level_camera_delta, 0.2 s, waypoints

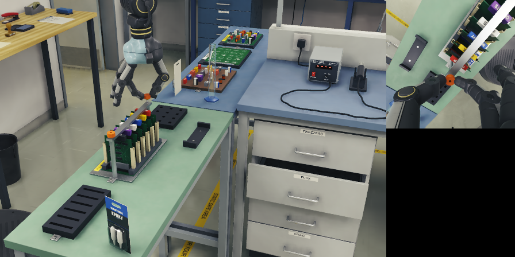R -144 559 1319, 3 100 0, -97 3 -25, 14, tips 0 -21 175, 30 95 176, 0 17 177, -30 97 176. Camera 1470, 0 46 89, 100 0 0

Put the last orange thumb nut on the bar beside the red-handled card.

R500503500501499500486t500511496i500500500m500484494r500500500
